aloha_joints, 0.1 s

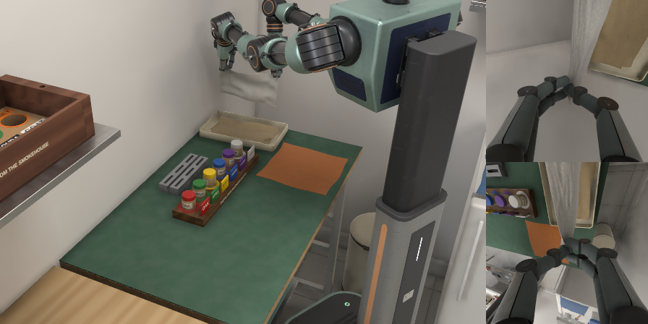R joints 60 -11 37 8 -113 70, 606 -85 242, -30 18 -94, 49 -81 -31, 0, tips 0 -4 142, 12 6 145, -12 4 144. L joints 61 -13 31 10 -66 -48, 763 18 242, 39 -34 -86, -45 75 -49, 0, tips 0 4 142, 12 -4 145, -12 -7 144. Torso joints 855. Base. Camera -873 1196 1106, 67 -51 -54, -60 -80 2
[1.069, -0.233, 0.537, 0.168, -1.148, -0.843, 0.00, 0.000, 0.004, 0.142, 0.012, -0.004, 0.145, -0.012, -0.007, 0.144, 1.044, -0.191, 0.652, 0.142, -1.965, 1.216, 0.00, 0.000, -0.004, 0.142, 0.012, 0.006, 0.145, -0.012, 0.004, 0.144, 0.855, 0.000, 0.000, 0.000]

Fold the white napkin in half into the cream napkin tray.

[1.064, -0.235, 0.546, 0.166, -1.154, -0.842, 0.00, 0.000, -0.010, 0.134, 0.012, 0.008, 0.139, -0.012, 0.006, 0.138, 1.044, -0.191, 0.652, 0.141, -1.965, 1.216, 0.00, 0.000, 0.011, 0.133, 0.012, -0.008, 0.138, -0.012, -0.005, 0.139, 0.855, 0.000, 0.000, 0.000]
